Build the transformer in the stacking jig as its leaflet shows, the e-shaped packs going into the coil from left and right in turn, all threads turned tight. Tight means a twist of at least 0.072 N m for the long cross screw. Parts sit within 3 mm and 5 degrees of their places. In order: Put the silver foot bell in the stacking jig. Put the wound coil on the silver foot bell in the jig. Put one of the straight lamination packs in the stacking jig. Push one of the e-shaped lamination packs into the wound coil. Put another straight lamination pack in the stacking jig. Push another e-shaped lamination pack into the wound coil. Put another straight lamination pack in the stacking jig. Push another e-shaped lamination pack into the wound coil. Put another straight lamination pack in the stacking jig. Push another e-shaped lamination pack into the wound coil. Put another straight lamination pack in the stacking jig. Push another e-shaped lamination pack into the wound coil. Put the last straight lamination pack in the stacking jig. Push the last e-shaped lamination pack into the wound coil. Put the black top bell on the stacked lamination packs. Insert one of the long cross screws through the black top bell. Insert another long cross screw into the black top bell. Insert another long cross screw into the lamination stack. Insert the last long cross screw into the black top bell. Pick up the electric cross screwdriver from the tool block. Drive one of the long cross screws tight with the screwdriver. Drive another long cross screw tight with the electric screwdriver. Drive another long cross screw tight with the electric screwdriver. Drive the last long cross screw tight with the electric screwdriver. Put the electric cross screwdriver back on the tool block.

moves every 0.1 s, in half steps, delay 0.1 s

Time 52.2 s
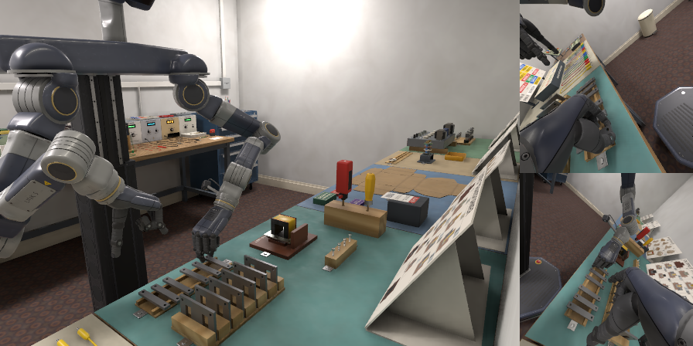C514 R436582412503600503561496579071t515488623i515605624m506544574r490540566l479539559e362575408 L461617459497600497561504579003t515467624i516441625m506456573r490460565l479461558e503551552

L499488502t504468485i506531484m500500497r500500497
L499474502m500500497l500500498
L499460502m500500497r500500497l500500498
L499450502
L499432502m500500497r500499497l500499498
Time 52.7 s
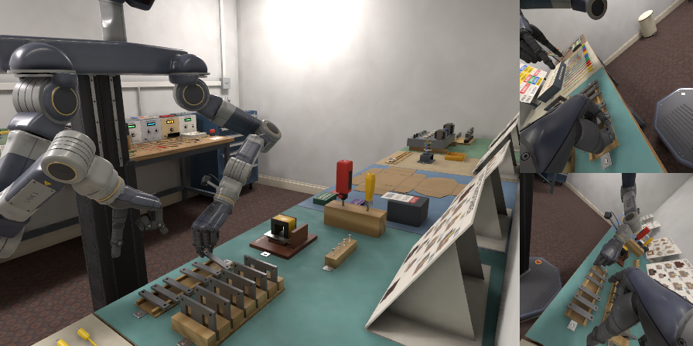C514 R436582412503600503561496579071t515488623i515605624m506544574r490540566l479539559e362575408 L461612459497600496561505579002t515466624i516441625m506456568r491460560l479460555e504549552

L503414502
L522414517502500497500m500500497l500499498
L548428540502500494500r499499499
L568454556503500492500
L581482565505500491500t505468485m500499499r499499499l500499499e480450565
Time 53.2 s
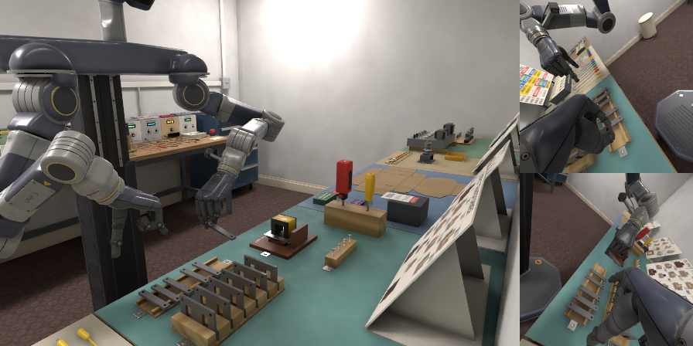C514 R436582412503600503561495579071t515488623i515605624m506544574r490540566l479539559e362575408 L467592463499600497561502579002t515466624i516441625m507456564r490459557l478459552e507539557

L587500568507500491500
L586504565507500491500
L577504557505500491500
L565504550505500491500
L546502538e487482520
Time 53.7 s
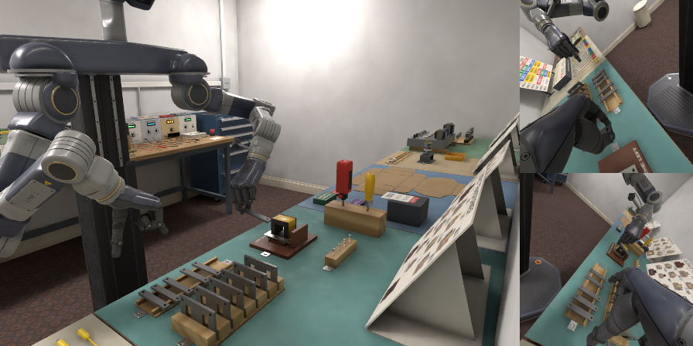C514 R436582412503600503561496579071t515488623i515605624m506544574r490540566l479539559e362574408 L490591480508600502561494579002t515466624i516441625m507455563r490458556l478458551e500530574

L530500526504500495500
L517500514
L508500506
hold
hold
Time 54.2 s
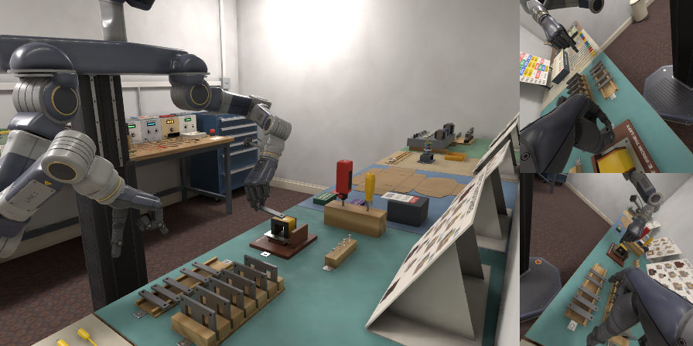C514 R436582412503600503561496579071t515488623i515605624m506544574r490540566l479539559e362574408 L498591487511599504561490579002t515466624i516441625m507455563r490458556l478458551e497527578

hold
hold
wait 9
Lt506468484r500499499
hold
hold
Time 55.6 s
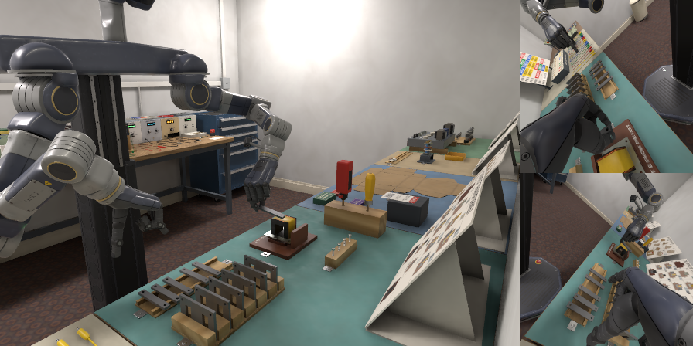C514 R436582412503600503561496579071t515488623i515605624m506544574r490540566l479539559e362574408 L498591487511599505561490579002t516465624i516441625m507455563r490458556l478458551e497527578

hold
hold
L500520500
L503540500500498500500
L504548501500494500500
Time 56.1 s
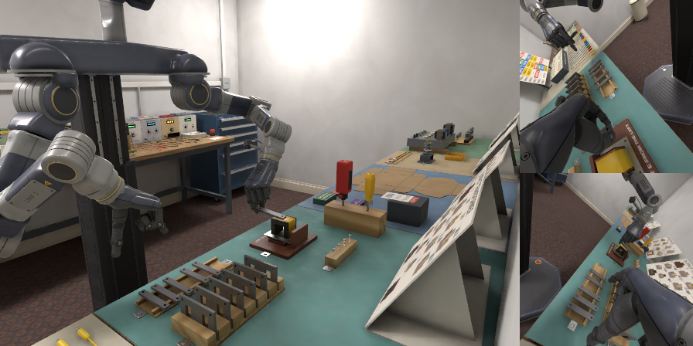C514 R436582412503600503561496579071t515488623i515605624m506544574r490540566l479539559e362574408 L498594487511599505561490579002t516465624i516441625m507455563r490457556l478458551e497528578

L508546503498492499500
L509542507498490499500
L509538507501490498500
L506534505501492498500e497510498
L503530502500496500500e498510496
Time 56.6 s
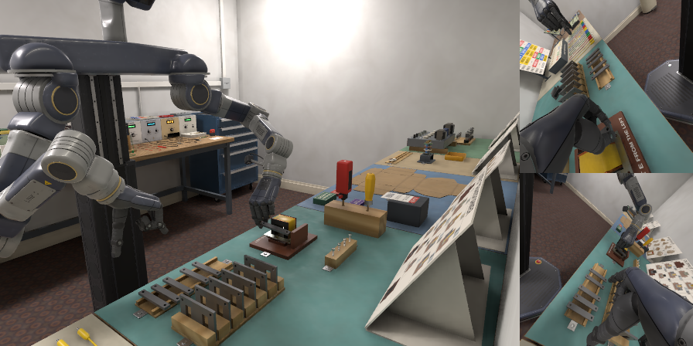C514 R436582412503600503561496579071t515488623i515605624m506544574r490540566l479539559e362574408 L501606488511599506554489583002t516465624i516441625m507455563r490457556l478458551e494535578

L506524502e499510494
L506520499
L505512496498504499500
L505506496498506499500
hold
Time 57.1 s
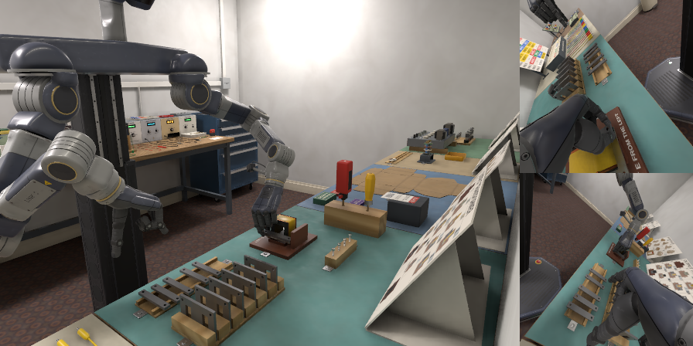C514 R436582412503600503561496579071t515488623i515605624m506544574r490540566l479539559e362574408 L503612488511599505555490583002t516465624i516441625m507455563r490457556l478458551e494538576

hold
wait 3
Lt505469486
Lt502483494i502517493
Lt500500499i500501500
Lt500501500i500498500
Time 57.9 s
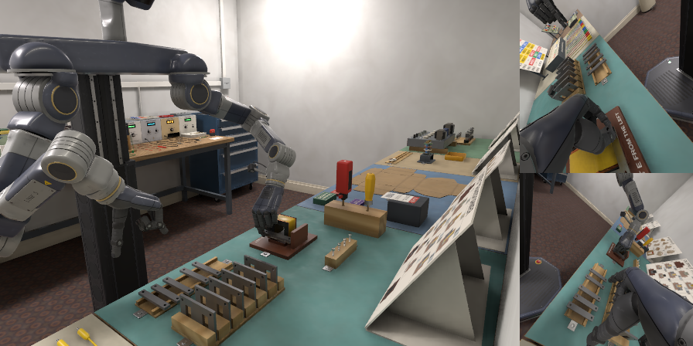C514 R436582412503600503561496579071t515488623i515605624m506544574r490540566l479539559e362574408 L503612488511599505556490583003t516466624i516441625m507455563r490457556l478458551e495538576

Lt500502500i500497500
Lt500503500i500497500
Lt500507500i500494500m500500502r500501502l500501501
Lt499507500m500501506r500502506l501502505
Lt499504501i499497500m500501504r500501504l500501503
